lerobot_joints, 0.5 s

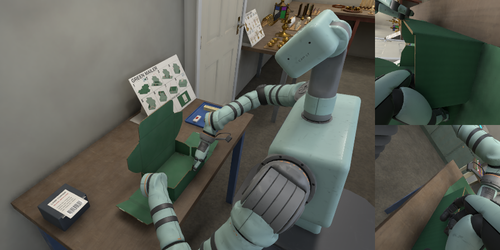R joints 53 49 -65 115 84 -58 -9, 384 -49 58, 14 1 -99, -4 100 0, 31, tips 13 9 91, 13 69 92, 5 37 62. L joints 22 28 -24 104 66 -68 -48, 492 117 31, 56 2 -83, -3 100 0, 0, tips 11 -32 104, 18 -41 105, 4 -42 105. Torso joints 255. Base. Camera 21 599 804, 44 -68 -58, -84 -55 0
{"right_j1.pos": 52.6, "right_j2.pos": 48.5, "right_j3.pos": -64.7, "right_j4.pos": 114.7, "right_j5.pos": 83.6, "right_j6.pos": -57.9, "right_j7.pos": -8.7, "right_grip.pos": 39, "right_thumb_x.pos": 13.0, "right_thumb_y.pos": 8.9, "right_thumb_z.pos": 91.0, "right_index_x.pos": 12.8, "right_index_y.pos": 68.8, "right_index_z.pos": 91.9, "right_middle_x.pos": 5.2, "right_middle_y.pos": 36.7, "right_middle_z.pos": 62.1, "left_j1.pos": 22.2, "left_j2.pos": 28.2, "left_j3.pos": -24.2, "left_j4.pos": 104.3, "left_j5.pos": 65.7, "left_j6.pos": -67.9, "left_j7.pos": -48.1, "left_grip.pos": 0, "left_thumb_x.pos": 11.0, "left_thumb_y.pos": -32.2, "left_thumb_z.pos": 103.7, "left_index_x.pos": 17.5, "left_index_y.pos": -40.7, "left_index_z.pos": 105.0, "left_middle_x.pos": 4.3, "left_middle_y.pos": -41.8, "left_middle_z.pos": 104.6, "t1.pos": 254.5, "forward.pos": 0.0, "left.pos": 0.0, "turn_left.pos": 0.0}

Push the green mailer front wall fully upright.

{"right_j1.pos": 52.8, "right_j2.pos": 48.4, "right_j3.pos": -64.7, "right_j4.pos": 114.4, "right_j5.pos": 83.8, "right_j6.pos": -58.0, "right_j7.pos": -8.8, "right_grip.pos": 38, "right_thumb_x.pos": 12.6, "right_thumb_y.pos": 8.7, "right_thumb_z.pos": 91.7, "right_index_x.pos": 12.8, "right_index_y.pos": 69.0, "right_index_z.pos": 91.9, "right_middle_x.pos": 5.3, "right_middle_y.pos": 36.4, "right_middle_z.pos": 62.3, "left_j1.pos": 14.7, "left_j2.pos": 25.5, "left_j3.pos": -23.6, "left_j4.pos": 106.3, "left_j5.pos": 53.7, "left_j6.pos": -52.6, "left_j7.pos": -62.9, "left_grip.pos": 0, "left_thumb_x.pos": 19.1, "left_thumb_y.pos": -69.4, "left_thumb_z.pos": 80.6, "left_index_x.pos": 14.4, "left_index_y.pos": -14.1, "left_index_z.pos": 88.1, "left_middle_x.pos": 4.2, "left_middle_y.pos": -29.8, "left_middle_z.pos": 97.3, "t1.pos": 254.1, "forward.pos": -0.1, "left.pos": -0.1, "turn_left.pos": 0.0}
